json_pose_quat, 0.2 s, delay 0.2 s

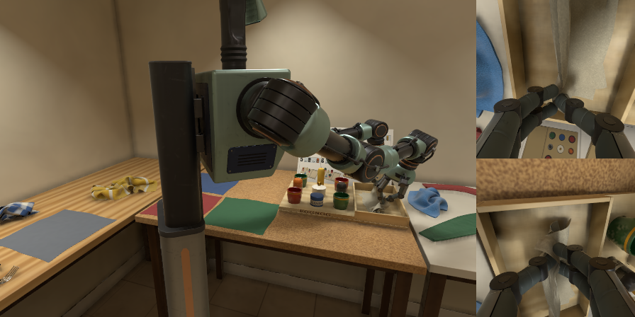R 613 27 81, -15 32 -94, -78 55 31, 0, tips 0 -7 147, 12 5 149, -12 5 147. L 721 171 80, 22 1 -98, -78 60 -17, 0, tips 0 8 146, 12 -5 148, -12 -5 146. Base. Camera -148 -702 510, 27 92 -28, 96 -29 -2
{"right": {"position": [0.613, 0.027, 0.081], "rotation": [0.006, -0.440, 0.880, 0.179], "gripper": 0.000, "thumb": [0.000, -0.007, 0.147], "index": [0.012, 0.005, 0.149], "middle": [-0.012, 0.005, 0.147]}, "left": {"position": [0.721, 0.171, 0.080], "rotation": [0.100, -0.445, 0.889, -0.046], "gripper": 0.000, "thumb": [0.000, 0.008, 0.146], "index": [0.012, -0.005, 0.148], "middle": [-0.012, -0.005, 0.146]}, "base": [0.000, 0.000, 0.000]}

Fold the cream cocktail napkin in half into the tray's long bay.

{"right": {"position": [0.625, 0.016, 0.063], "rotation": [0.028, -0.443, 0.884, 0.148], "thumb": [0.000, 0.006, 0.141], "index": [0.012, -0.007, 0.143], "middle": [-0.012, -0.002, 0.144]}, "left": {"position": [0.734, 0.162, 0.061], "rotation": [0.132, -0.443, 0.885, -0.060], "gripper": 0.001, "thumb": [0.000, -0.001, 0.142], "index": [0.012, 0.004, 0.144], "middle": [-0.012, 0.001, 0.144]}}
